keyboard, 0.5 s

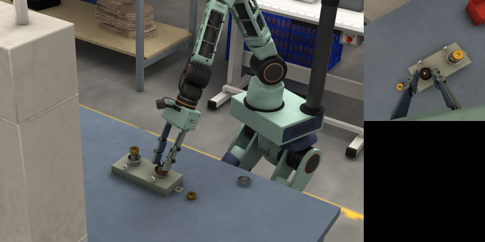R -24 985 1453, -34 89 -30, -66 0 75, 36. Base. Camera 1068, 2 50 86, 100 -3 0

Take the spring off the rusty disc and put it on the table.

> x20
